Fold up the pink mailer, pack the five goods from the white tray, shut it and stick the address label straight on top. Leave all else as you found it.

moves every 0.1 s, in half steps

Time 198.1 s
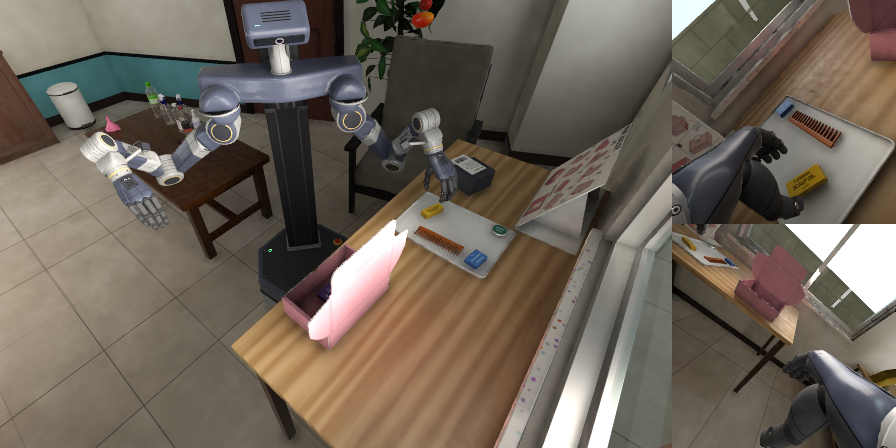C544 R364668438513598489574483435084t515497624i521596626m504596625r488598622l473597606e344677509 L582682476499600500448500586062t515492624i521414625m504415626r488414622l473412609e557691544

L508524508
hold
hold
hold
L502524501499502498500t500495500i500505500m500505500r500505500l500505500
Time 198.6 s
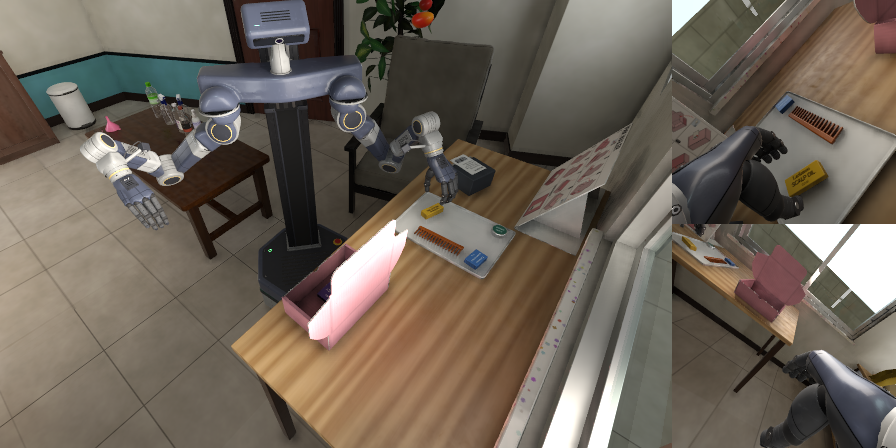C544 R364668437513598489574483435084t515497624i521596626m504596625r488598622l473597606e344677510 L582684477500600500448500585062t515492624i521414625m504415626r488414622l473412609e554692544

L504550501e449536495
L502552501i500505500m500505500l500505500e442542482
L501546502t500496500i500505500m500505500r500505500l500505500e444536475
L501542502t500496500i500505500m500506500r500505500l500505500e446530475
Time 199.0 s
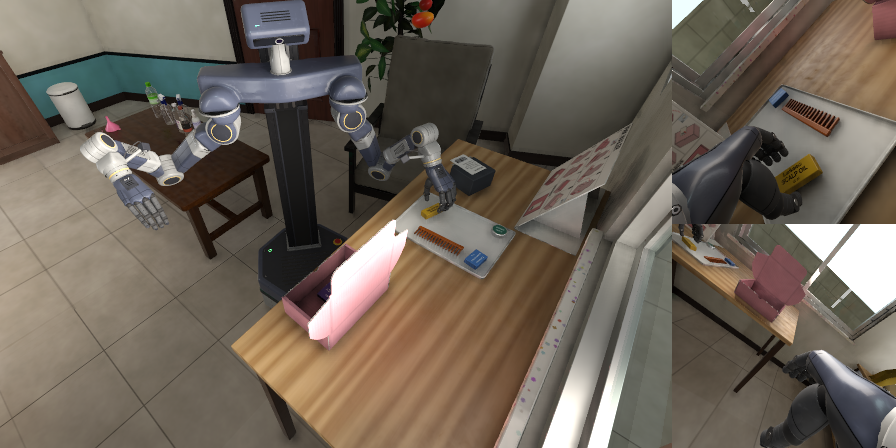C544 R364668437513598489574483435084t515497624i521596626m504596625r488598622l473597606e344677509 L583695477500600500448500586051t515487624i521420626m504421626r488420622l473419609e542701541

L501538502t500496500i500505500m500506500r500505500l500505500e451524478
L501524502t500496500i500505500m500506500r500506500l500505500e472514487
Lt500496500i500505500m500506500r500506500l500505500e491504496
Lt500496500i500506500m500506500r500506500l500505500
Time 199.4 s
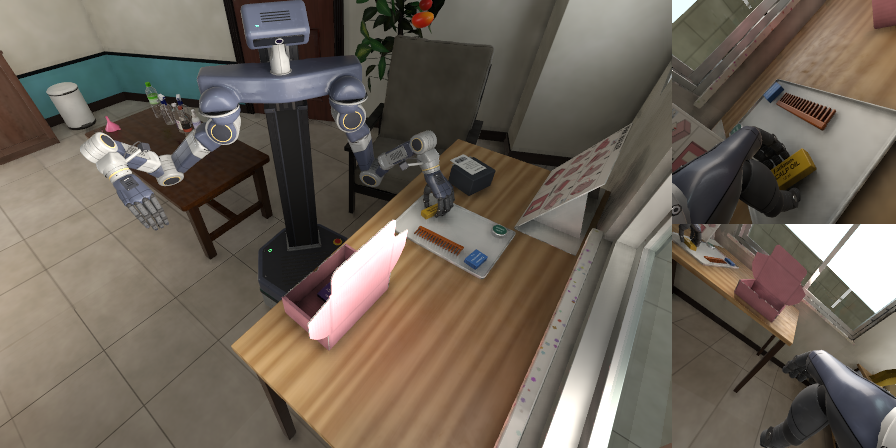C544 R364668437513598489574483435084t515497624i521596626m504596625r488598622l473597606e344677510 L583700477501600500448500586039t515482625i521427626m504429626r488427622l473426609e536704539

Lt500495500i500505500m500506500r500506500l500505500
Lt500495500i500506500m500506500r500506500l500505500
Lt500495500i500506500m500506500r500506500l500505500
Lt500495500i500506500m500506500r500506500l500505500
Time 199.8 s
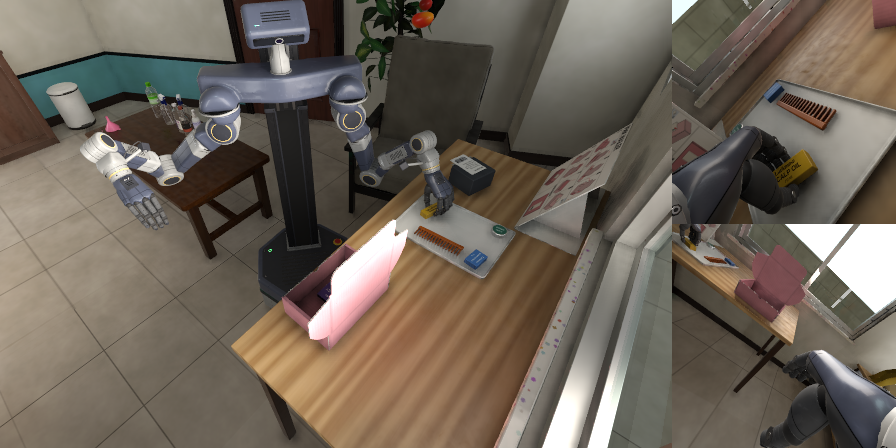C544 R364668437513598489574483435084t515497624i521596626m504596625r488598622l473597606e344677510 L583700477501600500448500586028t515477625i521434626m504435626r488435622l473432609e536704539

Lt500500499i500503500m500500499r500506500l500505500
Lt500491498i500503499m501502498r500505499l500506500
Lt501483496i500506498m501504498r500503499
Lt501478494i500509497m500506498r500503499
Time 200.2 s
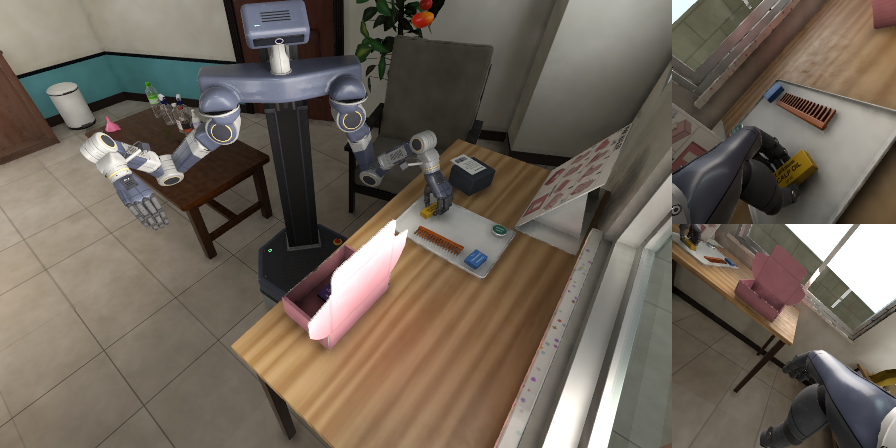C544 R364668437513598489574483435084t515497624i521596626m504596625r488598622l473597606e344677510 L583700477501600500448500586026t516477624i521435626m504437625r487439622l473439609e536704539

Lt501479495
Li499510497m500506498l500501500
hold
L501494502t500480495
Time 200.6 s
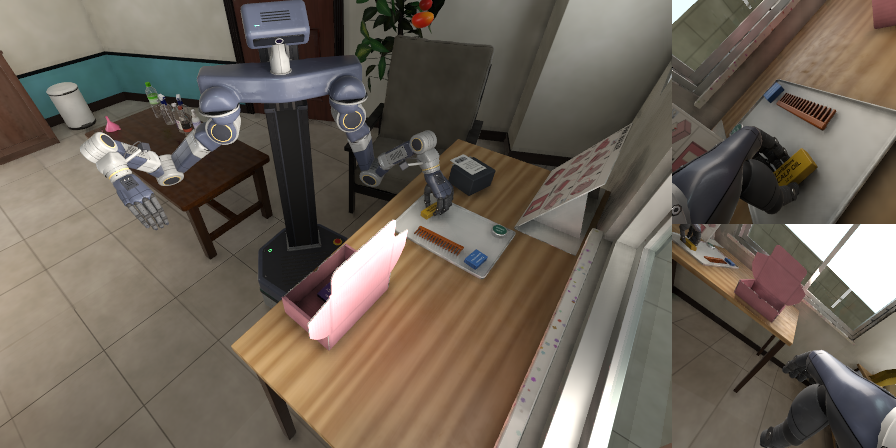C544 R364668437513598489574483435084t515497624i521596626m504596625r488598622l473597606e344677510 L583700477501600500448500586025t516476624i521435626m504437625r487439622l473440609e536704539

L501462502i500511497
L498430501
L488424493500502500500
L472434480501504502500
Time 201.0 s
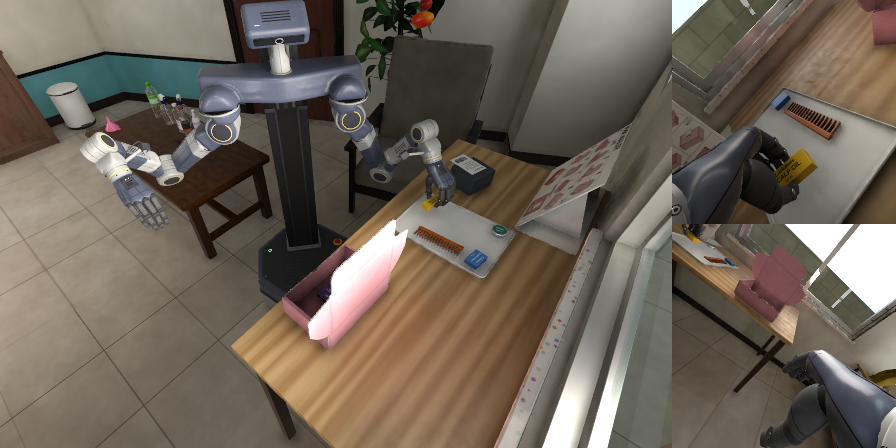C544 R364668438513598489574483435084t515497624i521596626m504596625r488598622l473597606e344677510 L582688476501600500449500586025t516476624i521435626m504437625r487439622l473440609e547698538

L448452460501508502500
L426468441498510501500e545472474
L414476432498510501500t499481495r501504499e556458485
L409480429500512500500e568438484
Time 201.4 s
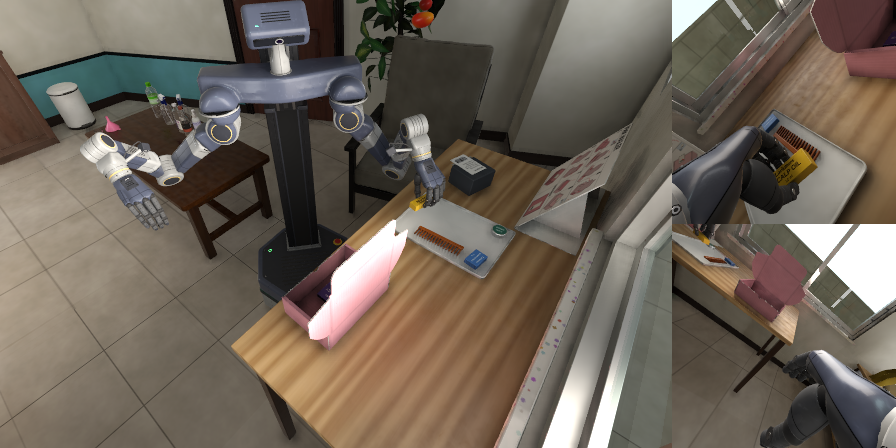C544 R364668437513598489574483435084t515497624i521596626m504596625r488598622l473597606e344677509 L567680464500600500455500589025t516476624i521435626m504437625r487439622l473440609e559690533

L409482429500512500500e573422470
L408482427498512501500e573408454
L408484427499512502500e555414427
L408484427499512502500e534422408
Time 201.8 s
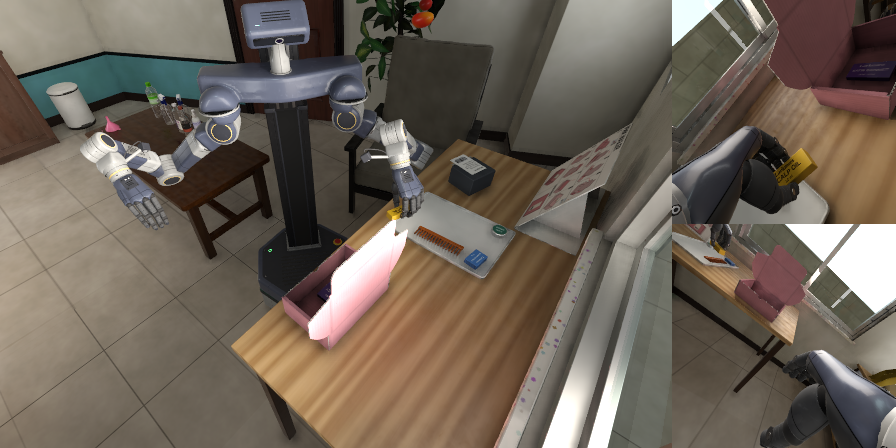C544 R364668438513598489574483435084t515497624i521596626m504596625r488598622l473597606e344677510 L549676449501600500462500593025t516476624i521435626m504437625r488439622l473440609e574672521

L408482425499512502500e514434397
L412484424498512501500e490452391
L420488424498514501500t498481495e475468399
L426492422498518501500e469476413
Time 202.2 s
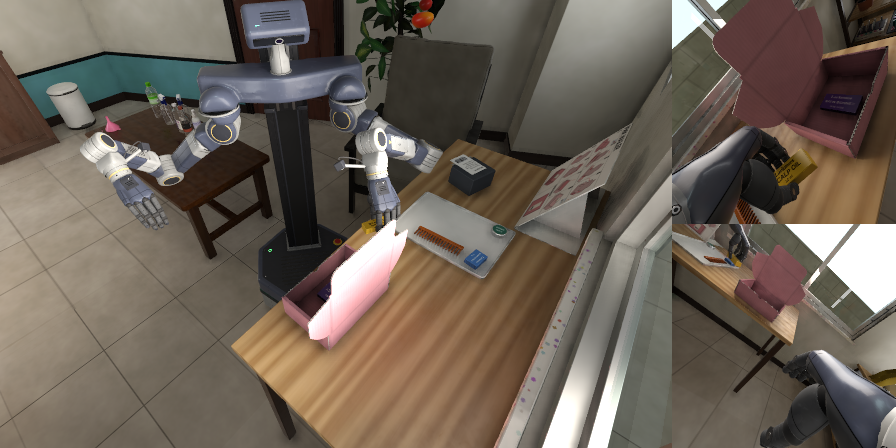C544 R364668437513598489574483435084t515497624i521596626m504596625r488598622l473597606e344677510 L529673432501600501471500596025t516476624i521435626m504437625r488439622l473440609e573660498

L431496419498520501500e463480421
L437498417498520501500e461482430
L441502416498520501500e458484436
L445508424498520501500e452498444
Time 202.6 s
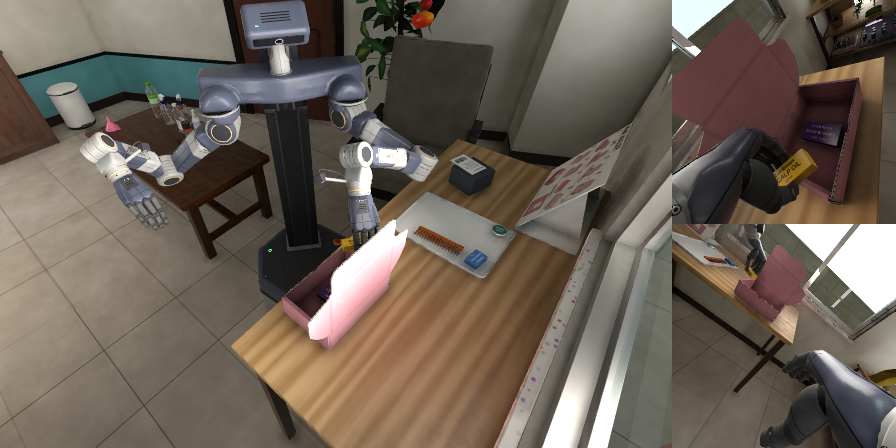C544 R364668437513598489574483435084t515497624i521596626m504596625r488598622l473597606e344677510 L512673411500600501487500599025t516476624i521436626m504437625r488439622l473440609e564655481

L462530448498514501500e463520470
L480556472498508501500
L496574491
L502580499
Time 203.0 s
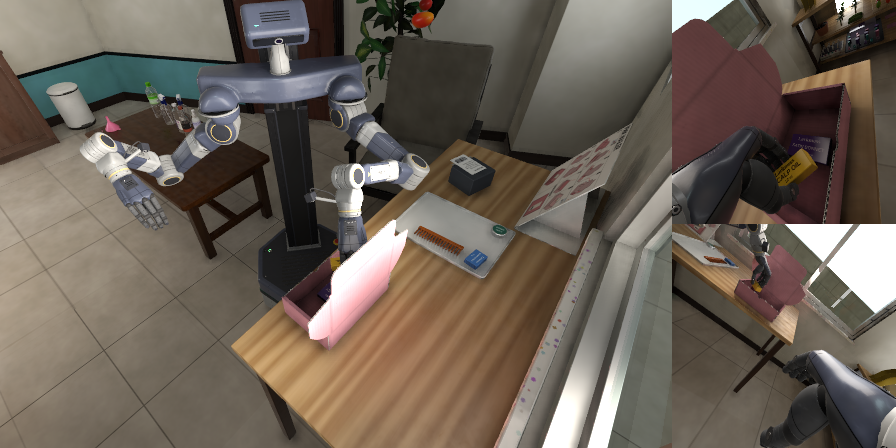C544 R364668437513598489574483435084t515497624i521596626m504596625r488598622l473597606e344677510 L505684403501600500495500600025t516476624i521436626m504437625r488439622l473440609e559661479

L503572503
L503560503e501530520
L503546503e502518514
L502532501
